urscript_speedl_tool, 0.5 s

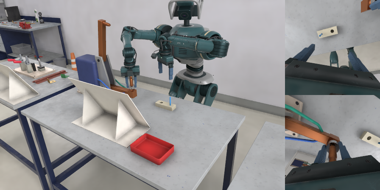R -104 582 1347, 0 100 0, 100 0 -2, 38. L 105 511 1320, 0 100 1, -42 -1 91, 110. Base. Camera 710, -3 44 90, 100 6 0

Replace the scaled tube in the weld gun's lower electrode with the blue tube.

speedl(in_tool([-0.001, 0.000, 0.000, 0.00, 0.01, -2.05]), a=5) # right
rq_move(254) # right
speedl(in_tool([0.000, 0.000, 0.000, 0.00, 0.00, 0.00]), a=5) # left
rq_move(0) # left
set_base([0.000, 0.000, 0.000])
